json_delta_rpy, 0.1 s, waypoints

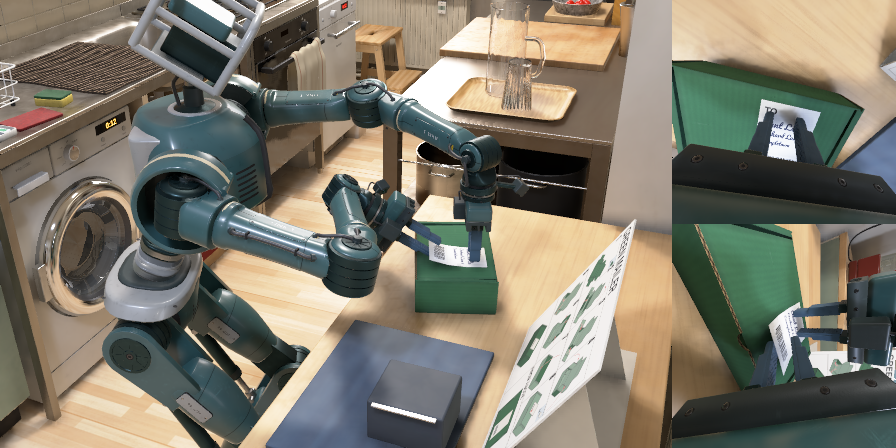R 482 -28 900, 85 -1 -53, 53 -1 85, 20. L 568 -28 888, 0 0 -100, -1 -100 0, 28. Base. Camera 402 -1393 1682, -7 88 -47, 100 7 -2

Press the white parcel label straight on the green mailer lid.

{"right": {"position": {"x": -0.9, "y": -0.4, "z": 0.0}, "rotation": {"roll": 0.0, "pitch": 0.2, "yaw": 0.1}}, "left": {"position": {"x": 0.1, "y": 0.5, "z": -3.4}, "rotation": {"roll": 0.2, "pitch": 0.2, "yaw": 0.5}, "grip": 0.26}, "base": {"forward": 0.0, "left": 0.1, "turn_left": 0.0}}
